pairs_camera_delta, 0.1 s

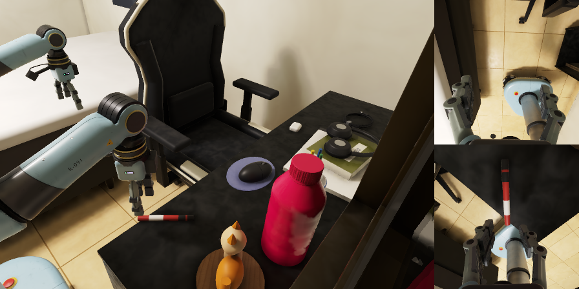R -173 132 614, -3 80 59, 3 59 -80, 46. L -526 -149 973, -3 81 59, 73 42 -54, 104. Camera 536, 3 -81 -59

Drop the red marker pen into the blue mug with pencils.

R: position x=+0 y=+11 z=+8 | L: position x=+0 y=+10 z=+7
